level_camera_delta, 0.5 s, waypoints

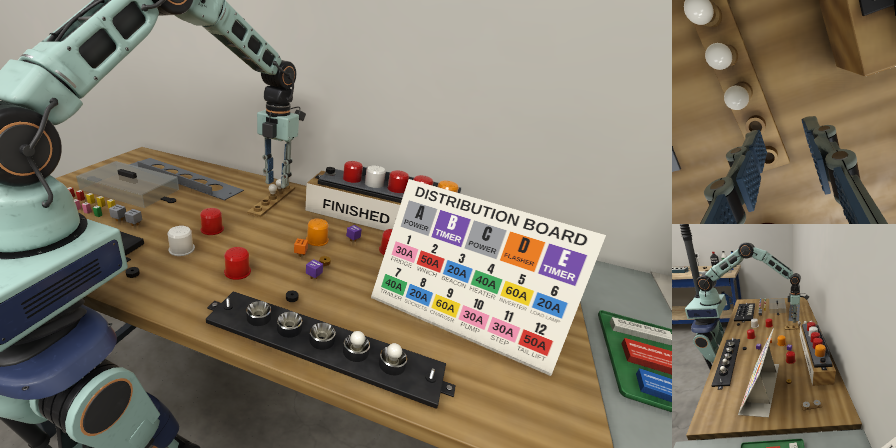R -131 459 1050, -1 100 -1, 90 0 -43, 38. Base. Camera 558, 4 49 87, 100 -8 0

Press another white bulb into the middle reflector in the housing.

R480510553501500500500 B500500500
